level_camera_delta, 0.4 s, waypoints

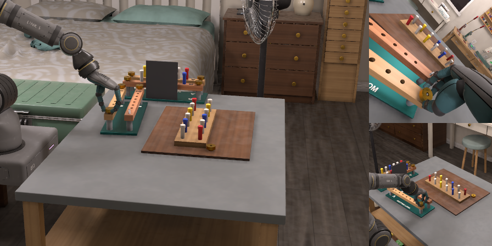R -212 585 1726, 0 100 0, 98 0 -21, 14, tips 6 26 103, 21 53 105, 3 53 104. Base. Camera 662, 1 34 94, 100 -2 0

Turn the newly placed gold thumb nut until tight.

R501500500500514500486t514529486i495481492m501491497 B500500500
